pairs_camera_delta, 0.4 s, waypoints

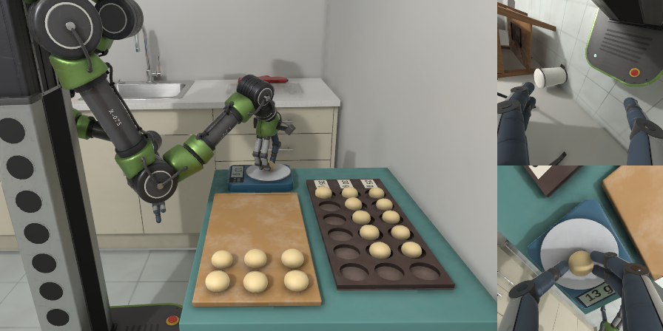R 59 -9 1183, 2 93 38, -52 33 -79, 31, tips 0 -24 145, 12 23 147, -12 24 147. L -296 160 1320, 21 93 -29, -22 33 92, 126, tips 0 75 145, 12 -74 147, -12 -74 147. Base. Camera 1351, -2 -93 -38

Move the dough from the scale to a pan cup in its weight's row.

R: position x=+39 y=+6 z=-66 grip=-16 thumb thumb_x=+0 thumb_y=+7 thumb_z=-2 index index_x=+0 index_y=-6 index_z=-2 middle middle_x=+0 middle_y=-6 middle_z=-2 | L: position x=+0 y=+0 z=+0 | base forward=+0 left=+1 turn_left=+0.0
